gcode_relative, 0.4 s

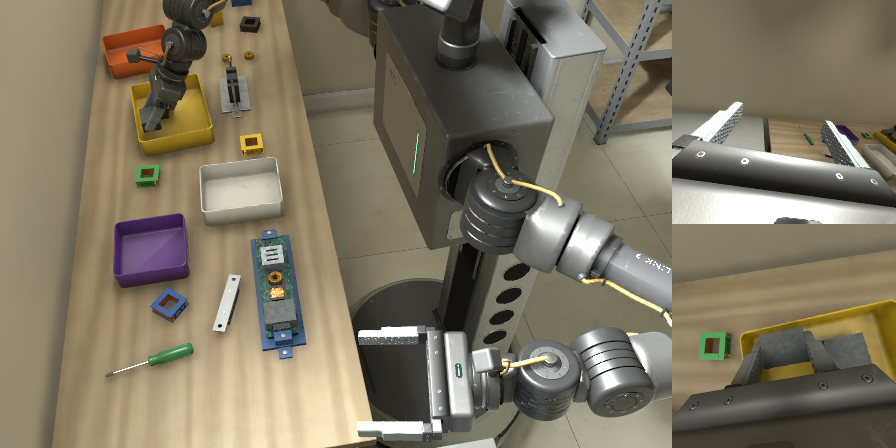R 598 -418 63, 55 3 -84, 5 -100 0, 54. L 334 477 328, 96 -28 -7, -28 -96 -1, 110. Base. Camera 453 827 1049, -15 -63 -76, -97 24 -1

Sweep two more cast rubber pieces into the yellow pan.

T1 G91 G1 X-0.4 Y-0.2 Z-28.5 A-0.1 B-0.3 C0.5 S67.6
